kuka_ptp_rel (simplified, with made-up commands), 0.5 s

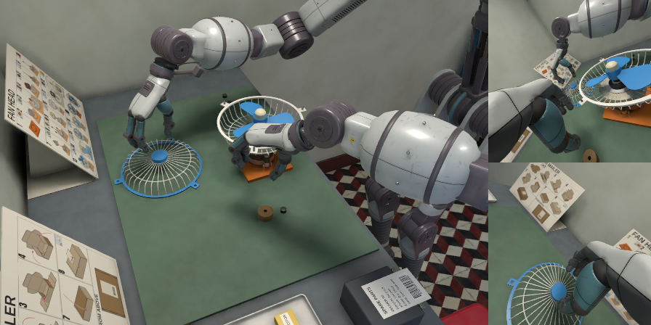R joints 50 24 -24 81 37 -72 -3, 829 -211 127, -1 0 -100, 93 37 -1, 62, tips 21 17 153, 34 100 155, 9 99 154. L joints 69 49 -77 113 49 -40 23, 635 42 158, 14 -16 -98, -66 72 -21, 58, tips 21 -18 153, 34 -97 155, 9 -97 155. Torso joints 550. Base. Camera 943 701 844, -28 -68 -68, -92 40 -2

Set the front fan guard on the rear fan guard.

R: PTP_REL {A1 -2.04, A2 -0.70, A3 -0.45, A4 -2.80, A5 -0.67, A6 4.27, A7 -1.42}
R: GRIP(62.1)
